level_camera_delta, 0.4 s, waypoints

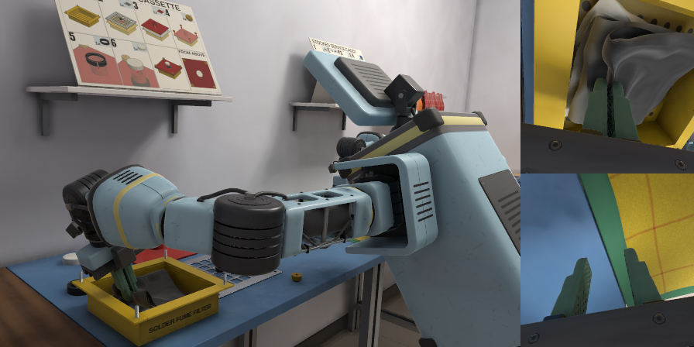R 294 320 1350, 1 100 0, 73 -1 68, 35. L -232 352 768, 23 94 25, 63 -34 70, 3. Base. Camera 410, 1 15 99, 100 -4 0

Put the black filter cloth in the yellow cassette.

R500500500 L495507495497500502497 B500500500
